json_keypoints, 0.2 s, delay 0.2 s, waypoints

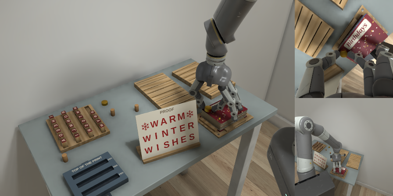R 277 -328 70, 0 0 -100, -94 33 0, 22, tips 0 -24 176, 30 102 174, 0 21 178, -30 94 176. Base. Camera 445 464 692, 5 -80 -60, -100 -4 -2
{"arm": {"points": [276.5, -327.5, 189.6, 297.0, -335.0, 69.7, 257.0, -320.8, 69.5], "thumb": [0.0, -24.4, 175.7], "index": [30.3, 102.4, 173.5], "middle": [0.0, 21.4, 177.7], "ring": [-30.3, 94.0, 175.9]}, "base": [0.0, 0.0, 0.000]}

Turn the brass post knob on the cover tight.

{"arm": {"points": [276.4, -327.9, 189.5, 299.9, -336.5, 69.6, 253.8, -320.2, 69.4], "thumb": [0.0, -27.0, 175.7], "index": [30.3, 114.9, 165.5], "middle": [0.0, 25.0, 177.6], "ring": [-30.3, 110.2, 167.7]}, "base": [0.5, 0.0, -0.001]}
